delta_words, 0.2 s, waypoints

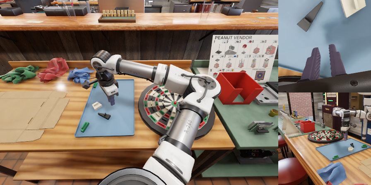R -140 455 408, 0 100 -1, -57 1 82, 18. Base. Camera 526, 0 69 72, 100 0 0

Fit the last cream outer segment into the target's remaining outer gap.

R left 61 down 8 away 13 ccw 6
